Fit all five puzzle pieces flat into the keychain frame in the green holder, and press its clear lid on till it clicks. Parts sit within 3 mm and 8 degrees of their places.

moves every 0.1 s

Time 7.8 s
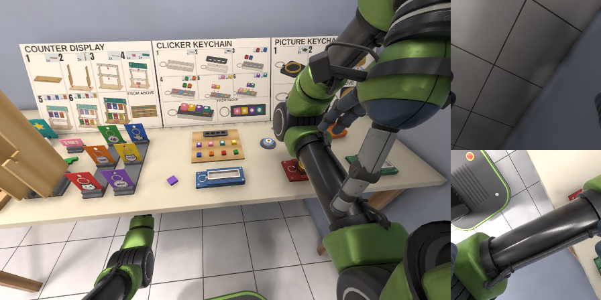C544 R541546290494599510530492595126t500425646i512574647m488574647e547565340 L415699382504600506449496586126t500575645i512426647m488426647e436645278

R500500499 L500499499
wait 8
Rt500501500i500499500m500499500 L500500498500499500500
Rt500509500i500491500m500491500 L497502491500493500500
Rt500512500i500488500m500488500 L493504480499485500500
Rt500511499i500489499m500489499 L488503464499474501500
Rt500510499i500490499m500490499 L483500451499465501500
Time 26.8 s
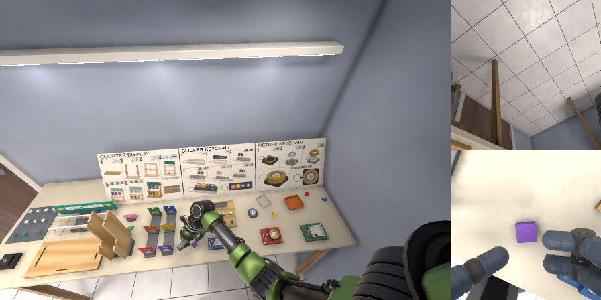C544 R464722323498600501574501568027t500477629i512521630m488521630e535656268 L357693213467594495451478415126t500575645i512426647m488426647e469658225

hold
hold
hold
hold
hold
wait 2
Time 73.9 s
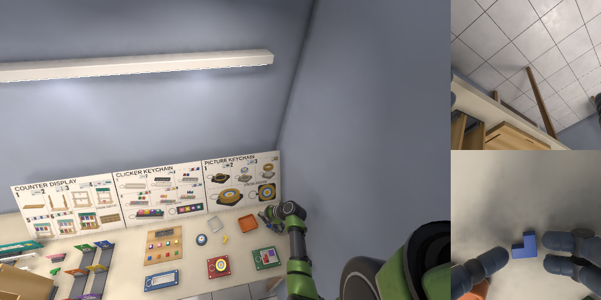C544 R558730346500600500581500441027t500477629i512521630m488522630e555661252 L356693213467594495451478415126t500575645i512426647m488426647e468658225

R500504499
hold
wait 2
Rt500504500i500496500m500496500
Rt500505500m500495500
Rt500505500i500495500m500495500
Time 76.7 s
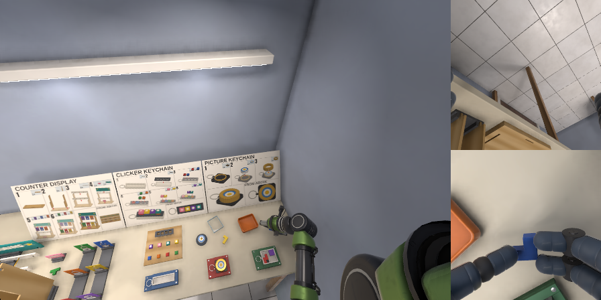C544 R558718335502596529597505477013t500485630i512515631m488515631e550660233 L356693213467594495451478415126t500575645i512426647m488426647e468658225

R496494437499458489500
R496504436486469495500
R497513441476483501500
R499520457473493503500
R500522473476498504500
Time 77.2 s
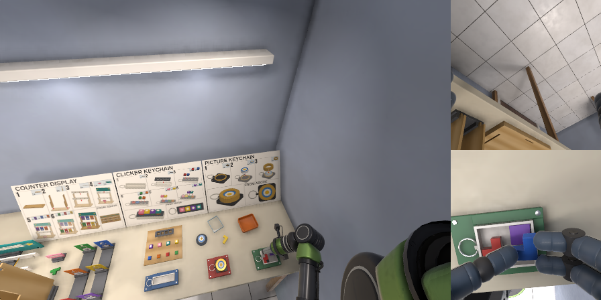C544 R556719311497599513598500518013t500485630i512515631m488515631e546658226 L356693214467594495451478415126t500575645i512426647m488426647e468658225

R501517487484499503500
R501509495491500501500
hold
hold
hold
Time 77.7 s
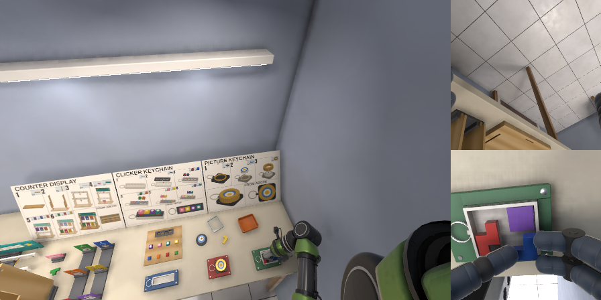C544 R556724307495600499598505518013t500485630i512515631m488515631e548659230 L356693213467594495451478415126t500575645i512426647m488426647e468658225

R500500499t500504497
hold
R500501500
R500502500
R500503500
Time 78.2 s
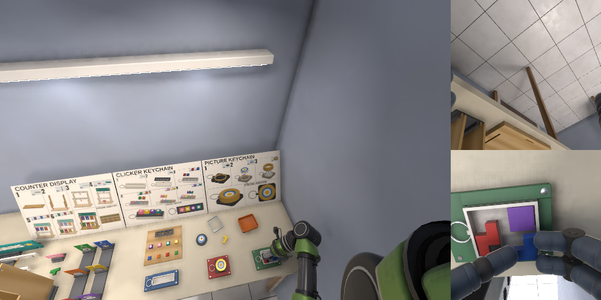C544 R556724307495600499598505518013t500485629i512515631m488515631e548659231 L356693213467594495451478415126t500575645i512426647m488426647e468658225

R500503499
R500503499
hold
R500502499
R500502499
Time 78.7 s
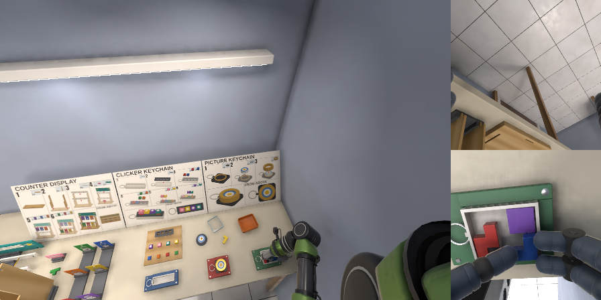C544 R556725307495600499598505518013t500485629i512515631m488515631e548659231 L356693213467594495451478415126t500575645i512426647m488426647e468658225

hold
R500501500
hold
hold
hold
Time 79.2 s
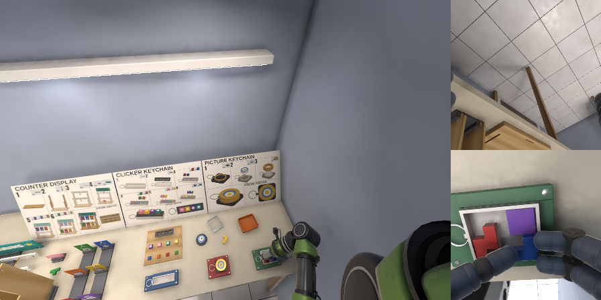C544 R556726307495600499598505518013t500485629i512515631m488515631e548659231 L356693213467594495451478415126t500575645i512426647m488426647e468658225

Rt500503499i500498500
Rt500501500i500499500m500499500
Rt500499500i500501500m500501500
Rt500498500i500503500m500503500
Rt500496500i500504500m500504500
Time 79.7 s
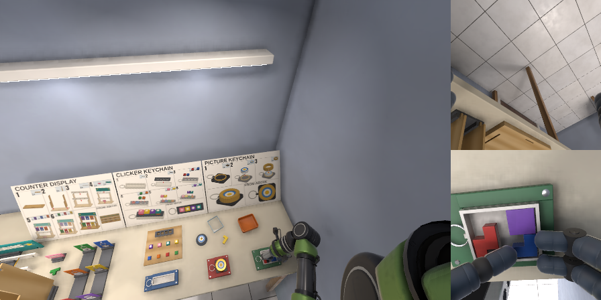C544 R556726307495600499598505518016t500483629i512516631m488517631e548659231 L356693213467594495451478415126t500575645i512426647m488426647e468658225

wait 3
Rm500500499
hold
hold
R496490500504498499500t500492500i500508499m500508500
R489481502509496498500t500491500i500509499m500509500
R475475507514490497500
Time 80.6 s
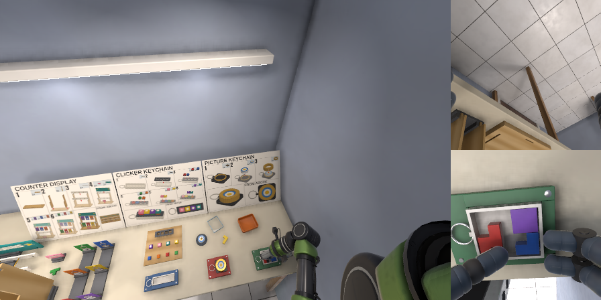C544 R555723308496600502598503520032t500475630i512524630m488524631e548659228 L356693213467594495451478415126t500575645i512426647m488426647e468658225

R461475513517484497500i500503500
R447479519514478498500
R439484523509474500500
R433490526505471500500
R431496527502470500500
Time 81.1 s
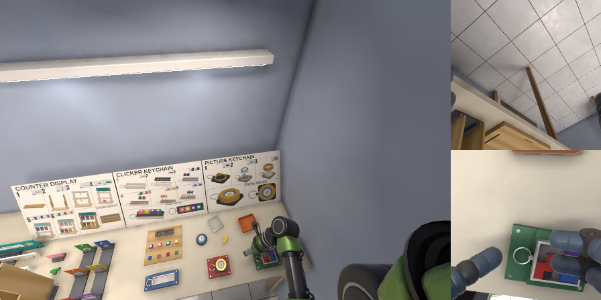C544 R534715316496598519587495548039t500472630i512527630m488528630e554659229 L356693214467594495451478415126t500575645i512426647m488426647e468658226

R430502527500470499500
R431508527497471499500
R437515525493474496500
R446519521488478494500
R462521515487484493500
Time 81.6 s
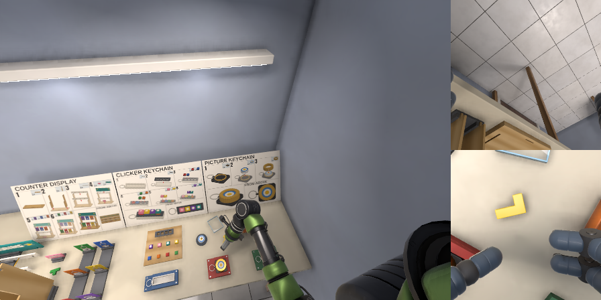C544 R507720326495599510562495579039t500472630i512527630m488528630e551660254 L356693213467594495451478415126t500575645i512426647m488426647e468658225

R476520509489490494500
R489514504493495496500
hold
hold
hold
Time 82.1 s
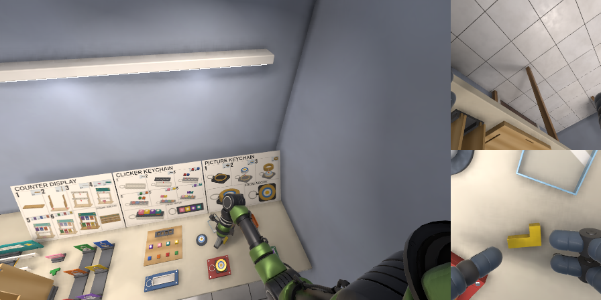C544 R501725328500600500554500584039t500472630i512527630m488528630e545658265 L356693213467594495451478415126t500575645i512426647m488426647e468658225

hold
hold
R500507500
R500514499
R501516499
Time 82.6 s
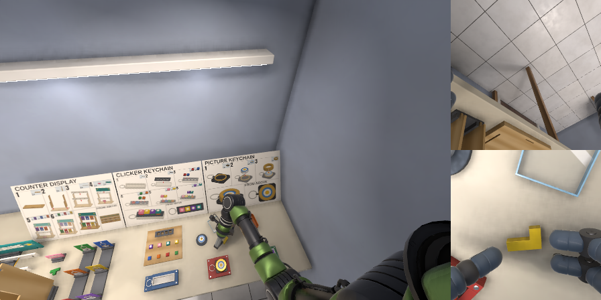C544 R500727329500600500554500584039t500472630i512527630m488528630e545658266 L356693213467594495451478415126t500575645i512426647m488426647e468658225

R501513499
R501508499
hold
hold
hold
Rt500504500i500496500m500496500
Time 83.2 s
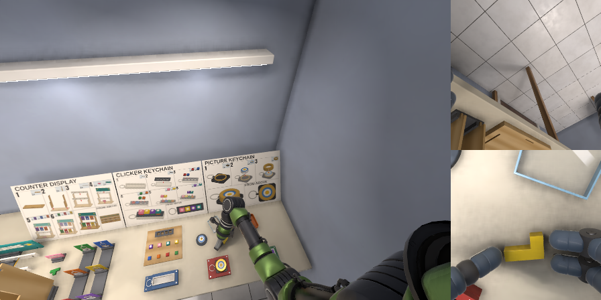C544 R501731328500600500554500584039t500472630i512527630m488528630e545658266 L356693213467594495451478415126t500575645i512426647m488426647e468658225

Rt500505500i500495500m500495500
Rt500505500i500495500m500495500
Rt500505500i500495500m500495500
Rt500505500i500495500m500495500
Rt500505500i500495500m500495500
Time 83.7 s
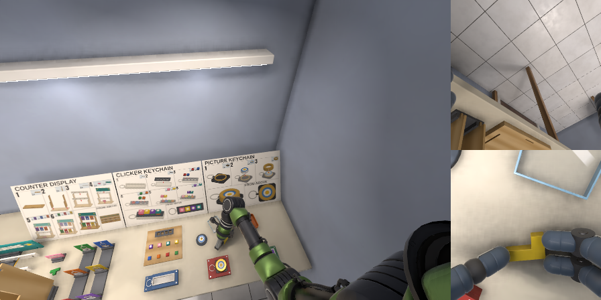C544 R501731328500600500554500584026t500479630i512521631m488521631e545658266 L356693213467594495451478415126t500575645i512426647m488426647e468658225

Rt500501499i500500499m500499499
Rt500502498i500498498m500498498
Rt500503498
R500498500i500497499m500497499
R500495500
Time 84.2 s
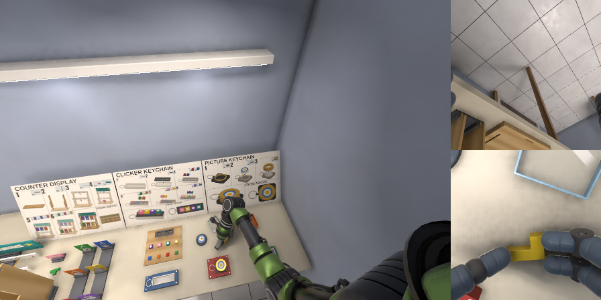C544 R501731328500600500554500584025t500479629i512521630m488521630e545658266 L356693213467594495451478415126t500575645i512426647m488426647e468658225

R500491500
R501489499
R501491498
hold
hold
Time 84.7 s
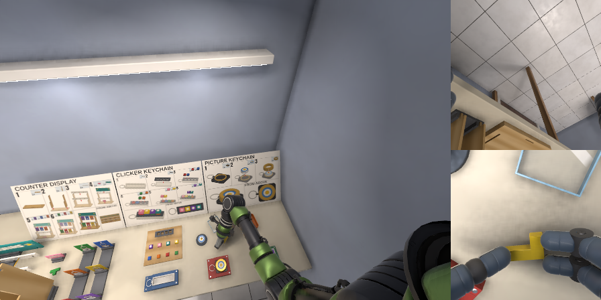C544 R501727328500600500554500584025t500479629i512520630m488521630e545658266 L356693213467594495451478415126t500575645i512426647m488426647e468658225

hold
R503492498506497503500
R506484497513493507500
R513479493521484510500
R519478490526476510500
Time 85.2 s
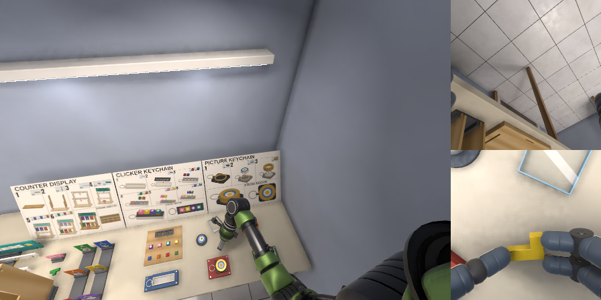C544 R503723328491598515545490589025t500479629i512520630m488521630e549660258 L356693213467594495451478415126t500575645i512426647m488426647e468658225

R527480487528467505500
R531483486528460498500
R534486485523456490500
R535489485517453483500
R536492486513453478500
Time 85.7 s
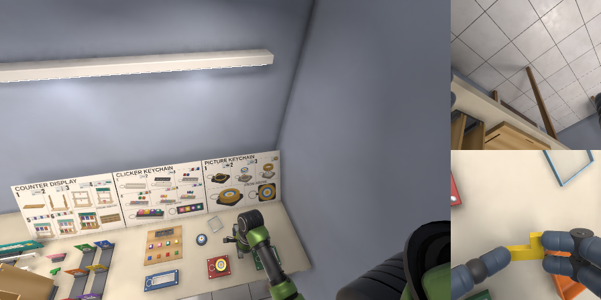C544 R516716323480590539486459590025t500479629i512520630m488521630e557660239 L356693213467594495451478415126t500575645i512426647m488426647e468658225

R536495486510453475500
R537497486509453474500
R537499485509453473500
R537502485508453473500
R536504485505453473500
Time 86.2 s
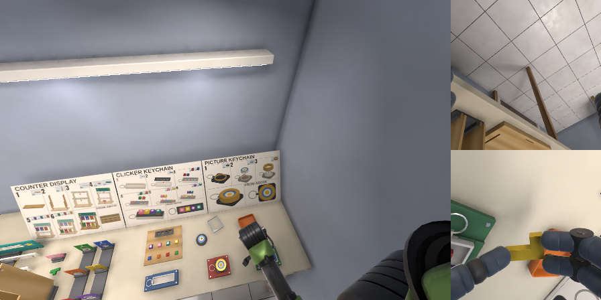C544 R531715317486591539421466551024t500479629i512520630m488521630e563659229 L356693213467594495451478415126t500575645i512426647m488426647e468658225

R535506487498453473500
R533508489490455474500
R529511491482459477500
R525514493477465480500
R519516495477474486500
